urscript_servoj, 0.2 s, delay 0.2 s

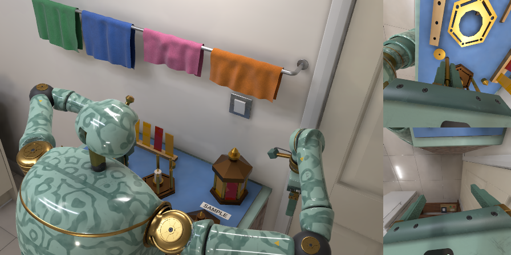R joints 128 76 -99 104 -132 140 -126, 410 -434 274, 0 -1 -100, 98 20 0, 110. L joints 108 50 -103 130 122 -99 19, 370 187 123, -1 1 -100, 100 -1 -1, 11. Torso joints 318. Base. Camera -446 -561 1119, 70 39 -60, 52 -86 4
servoj([2.2407, 1.3331, -1.7241, 1.8124, -2.3028, 2.4372, -2.2076]) # right
rq_move(0) # right
servoj([1.8895, 0.8652, -1.7972, 2.2710, 2.1379, -1.7261, 0.3384]) # left
rq_move(230) # left
set_torso([0.318])
set_base([0.000, 0.000, 0.0000])

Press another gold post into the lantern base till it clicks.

servoj([2.2412, 1.3330, -1.7233, 1.8140, -2.3018, 2.4380, -2.2060]) # right
servoj([1.8480, 0.5759, -1.7853, 2.1150, 2.1037, -1.6712, 0.4407]) # left
rq_move(255) # left
